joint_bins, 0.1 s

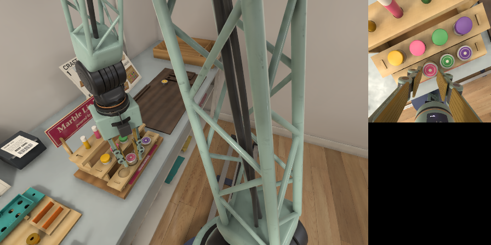R joints -9 17 141 0 22 12, 473 73 890, 0 0 -100, -6 -100 0, 40. Torso joints 10. Base. Head -38 44. Camera 45 160 1443, 57 -44 -70, -61 -79 0

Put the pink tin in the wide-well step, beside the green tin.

128 129 128 128 126 128 44 128 128 128 128 128 128
